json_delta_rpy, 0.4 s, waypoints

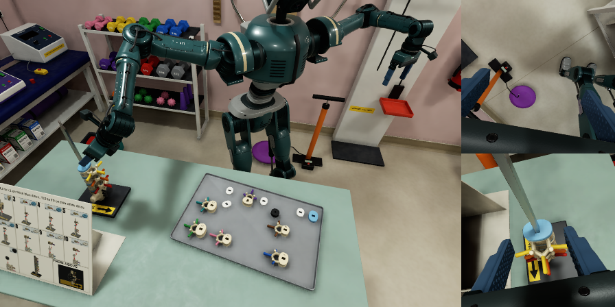R 104 -767 255, -45 -55 -70, -78 63 0, 61. L 293 469 313, 1 0 -100, 0 -100 0, 110. Base. Camera 820 -665 840, -61 36 -70, 49 87 2

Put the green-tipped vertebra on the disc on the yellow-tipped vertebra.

{"right": {"position": {"x": 49.1, "y": 39.5, "z": -1.8}, "rotation": {"roll": -1.0, "pitch": 0.6, "yaw": 21.4}}, "left": {"position": {"x": 0.1, "y": -0.2, "z": -0.3}, "rotation": {"roll": 0.1, "pitch": 0.5, "yaw": -0.2}}, "base": {"forward": -0.2, "left": 0.1, "turn_left": 0.0}}
